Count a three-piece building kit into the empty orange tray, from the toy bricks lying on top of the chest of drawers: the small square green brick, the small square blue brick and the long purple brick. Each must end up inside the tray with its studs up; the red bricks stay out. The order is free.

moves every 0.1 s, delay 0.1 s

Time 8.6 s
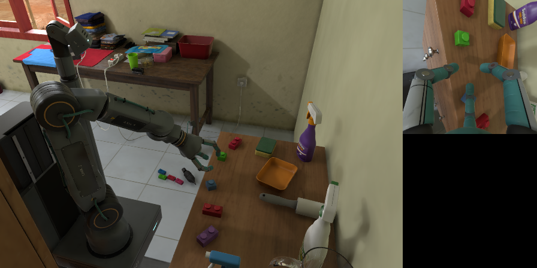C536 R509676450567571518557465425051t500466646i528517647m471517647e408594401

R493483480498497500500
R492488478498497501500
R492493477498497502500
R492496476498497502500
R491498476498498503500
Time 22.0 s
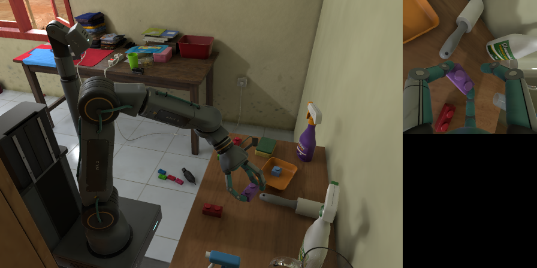C536 R545669408556571458476466409061t500458646i527516645m464522646e442597414

R552500545500496503500
R551503544501497502500
R551504544502497501500m506489498
R548507541502497500500
R543509537502497500500
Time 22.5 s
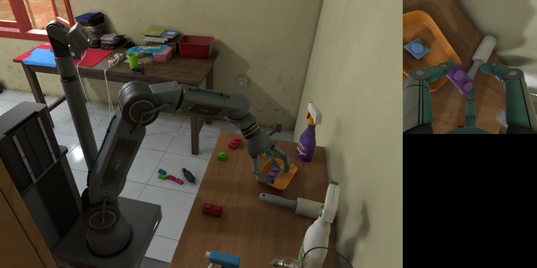C536 R568670428555574462482466408061t500458646i527516645m464522646e464607425

R533511528
R522510519501498500500
R511507510
R504503503
hold
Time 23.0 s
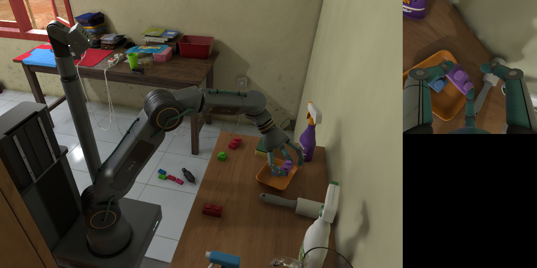C536 R580675438556575464485467407061t500458646i527516645m464522646e473614430

hold
hold
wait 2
R499498498
hold
hold
